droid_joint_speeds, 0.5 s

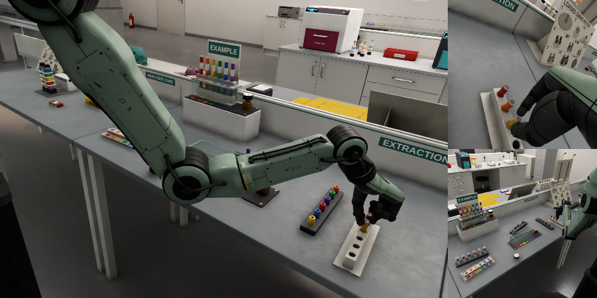R joints 37 25 84 3 -71 -4, 632 -378 78, 2 -1 -100, 84 -55 3, 4, tips 20 40 149, 21 73 150, 8 52 84, -13 49 75. Torso joints 685. Base. Camera -93 -591 587, 61 65 -45, 74 -66 5

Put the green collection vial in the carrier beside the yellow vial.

[-0.19, -0.05, 0.33, -0.11, -0.28, 0.16, 0.90, 0.000, -0.005, 0.000, -0.001, 0.004, 0.000, 0.000, 0.000, 0.010, 0.000, -0.002, 0.007, 0.000, 0.000, 0.000, 0.000]
